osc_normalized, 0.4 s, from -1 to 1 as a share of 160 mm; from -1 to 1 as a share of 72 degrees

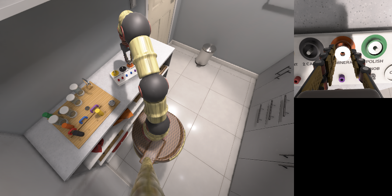R 564 -399 97, 0 0 -100, -32 -95 0, 33. Base. Camera 13 134 799, 25 -37 -89, -83 -55 0

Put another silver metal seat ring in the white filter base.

[-0.010, 0.006, -0.057, 0.000, 0.000, 0.000, 0.60, 0.000, 0.000, 0.000]
